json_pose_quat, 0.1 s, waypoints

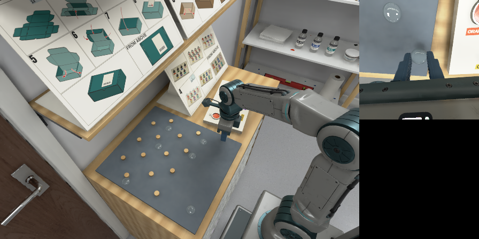R 387 -156 48, 0 1 -100, 21 -98 -1, 27. Base. Camera 219 368 763, 38 -53 -76, -83 -56 -4
{"arm": {"position": [0.387, -0.156, 0.048], "rotation": [0.003, -0.995, -0.104, 0.001], "gripper": 0.027}, "base": [0.000, 0.000, 0.000]}

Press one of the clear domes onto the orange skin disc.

{"arm": {"position": [0.417, -0.184, 0.058], "rotation": [0.006, -0.995, -0.104, 0.001], "gripper": 0.017}}
